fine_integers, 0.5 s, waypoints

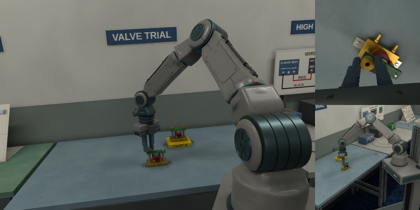R 519 -301 81, 0 1 -100, -37 -93 -1, 24. Base. Camera 74 470 489, 44 -87 -24, -90 -44 -6
51914,-30130,8087,-30784,5885,48,2364,0,0,0

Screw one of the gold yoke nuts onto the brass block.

51924,-30137,8075,-28139,13842,169,1462,-5,-3,-1
